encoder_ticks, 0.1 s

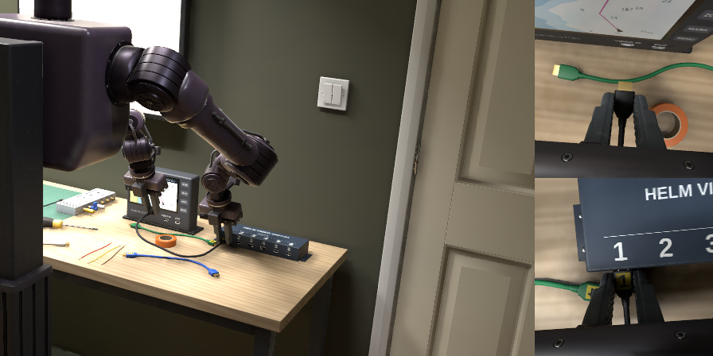R joints 47 28 -64 66 -51 -43 103, 605 -170 775, 34 -3 -94, -7 -100 1, 19. L joints 79 17 -110 81 -52 -27 146, 566 39 835, 40 -4 -91, -7 -100 1, 19. Torso joints 783. Base. Camera -1076 -833 1466, 92 30 -27, 33 -94 8
2580,2363,1325,2800,1470,1561,3222,19,2948,2247,796,2969,1462,1740,3710,19,783,0,0,2048

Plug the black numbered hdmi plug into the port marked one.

2578,2364,1327,2804,1464,1559,3226,34,2948,2246,795,2968,1462,1741,3709,0,783,0,0,2048
